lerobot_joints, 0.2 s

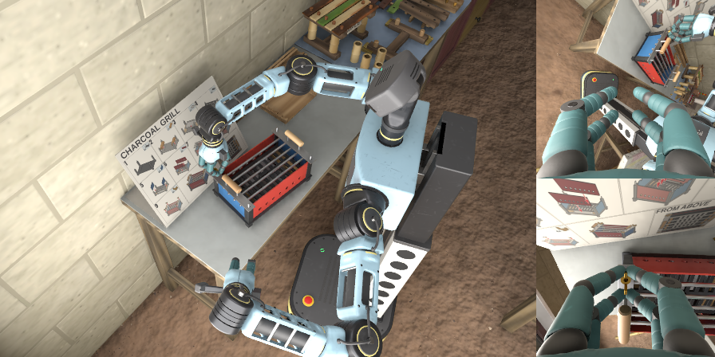R joints 97 -5 -98 54 -79 86 -4, 526 67 951, 1 2 -100, -46 -89 -2, 0, tips 18 -7 131, 19 8 130, -19 7 130, -19 -7 131. L joints 122 109 -91 102 -51 112 -67, 302 433 1100, 13 -63 -77, 14 -75 64, 20, tips 19 18 131, 19 -18 131, -19 -18 131, -19 18 131. Torso joints 662. Base. Camera 142 840 2157, 15 -54 -83, -95 -31 3
{"right_j1.pos": 97.2, "right_j2.pos": -5.2, "right_j3.pos": -97.6, "right_j4.pos": 53.9, "right_j5.pos": -79.4, "right_j6.pos": 86.3, "right_j7.pos": -4.5, "right_grip.pos": 0, "right_thumb_x.pos": 18.4, "right_thumb_y.pos": -7.0, "right_thumb_z.pos": 130.6, "right_index_x.pos": 18.6, "right_index_y.pos": 8.3, "right_index_z.pos": 130.4, "right_middle_x.pos": -18.6, "right_middle_y.pos": 6.6, "right_middle_z.pos": 130.5, "right_ring_x.pos": -18.6, "right_ring_y.pos": -6.6, "right_ring_z.pos": 130.6, "left_j1.pos": 122.5, "left_j2.pos": 109.3, "left_j3.pos": -91.1, "left_j4.pos": 102.3, "left_j5.pos": -51.3, "left_j6.pos": 111.5, "left_j7.pos": -67.2, "left_grip.pos": 18, "left_thumb_x.pos": 18.6, "left_thumb_y.pos": 17.6, "left_thumb_z.pos": 131.4, "left_index_x.pos": 18.6, "left_index_y.pos": -18.3, "left_index_z.pos": 131.1, "left_middle_x.pos": -18.6, "left_middle_y.pos": -17.7, "left_middle_z.pos": 131.0, "left_ring_x.pos": -18.6, "left_ring_y.pos": 17.7, "left_ring_z.pos": 131.0, "t1.pos": 662.0, "forward.pos": 0.0, "left.pos": 0.0, "turn_left.pos": 0.0}

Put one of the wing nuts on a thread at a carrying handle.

{"right_j1.pos": 96.6, "right_j2.pos": -5.1, "right_j3.pos": -98.0, "right_j4.pos": 54.2, "right_j5.pos": -79.7, "right_j6.pos": 85.6, "right_j7.pos": -4.2, "right_grip.pos": 0, "right_thumb_x.pos": 18.0, "right_thumb_y.pos": -0.6, "right_thumb_z.pos": 127.7, "right_index_x.pos": 18.6, "right_index_y.pos": -2.7, "right_index_z.pos": 125.4, "right_middle_x.pos": -18.6, "right_middle_y.pos": -2.7, "right_middle_z.pos": 126.3, "right_ring_x.pos": -18.6, "right_ring_y.pos": 2.6, "right_ring_z.pos": 126.4, "left_j1.pos": 122.5, "left_j2.pos": 109.2, "left_j3.pos": -91.1, "left_j4.pos": 102.3, "left_j5.pos": -51.3, "left_j6.pos": 111.5, "left_j7.pos": -67.2, "left_grip.pos": 18, "left_thumb_x.pos": 18.6, "left_thumb_y.pos": 17.6, "left_thumb_z.pos": 131.4, "left_index_x.pos": 18.6, "left_index_y.pos": -18.4, "left_index_z.pos": 130.8, "left_middle_x.pos": -18.6, "left_middle_y.pos": -18.0, "left_middle_z.pos": 131.1, "left_ring_x.pos": -18.6, "left_ring_y.pos": 18.0, "left_ring_z.pos": 131.1, "t1.pos": 662.0, "forward.pos": 0.1, "left.pos": 0.1, "turn_left.pos": 0.0}
